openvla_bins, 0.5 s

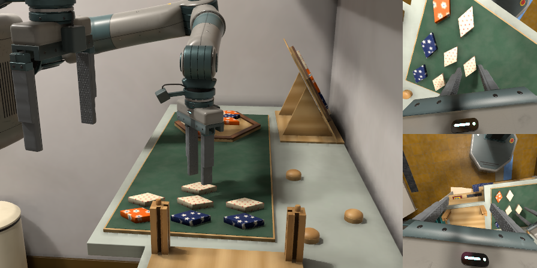R -216 -9 760, 0 95 32, 37 -30 88, 128. L -4 92 1117, 0 95 33, -51 -28 82, 52. Base. Camera 500, 0 -95 -32

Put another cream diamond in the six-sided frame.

128 128 128 128 128 128 255 129 132 131 128 128 128 103 128 128 128
